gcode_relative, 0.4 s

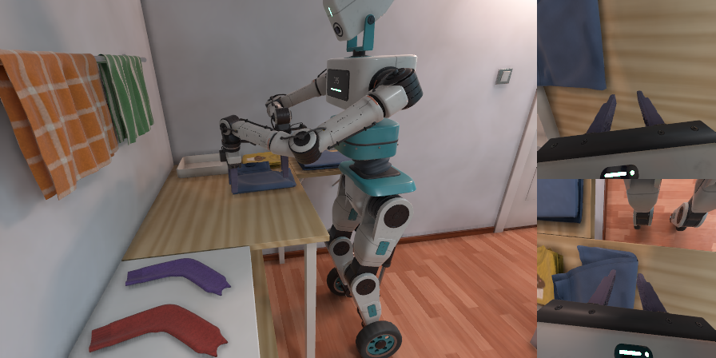R 321 -125 862, -5 -21 -98, 7 97 -21, 49. L 552 -31 863, 6 -20 -98, -12 97 -20, 49. Base. Camera 539 997 1322, -12 -91 -40, -99 15 -6

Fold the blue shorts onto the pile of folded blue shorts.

T1 G91 G1 X12.7 Y22.6 Z-0.1 A0.3 B0.2 C4.0 S49.2
T2 G91 G1 X0.2 Y0.8 Z-0.1
M100 (base) -5.3 1.1 -3.9
